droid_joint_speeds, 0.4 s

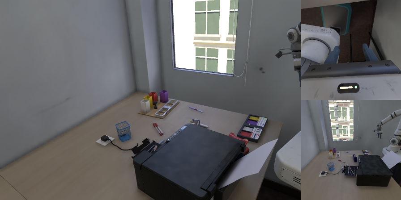R joints 36 -10 136 -12 65 -45, 240 -182 358, -25 -6 -97, 26 -96 -1, 65. Torso joints 536. Base. Camera -112 941 785, 74 -52 -43, -61 -79 -9

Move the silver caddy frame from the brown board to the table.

[0.00, -0.01, 0.00, 0.00, 0.00, 0.00, 0.41, 0.000, 0.079, -0.007, -0.184]
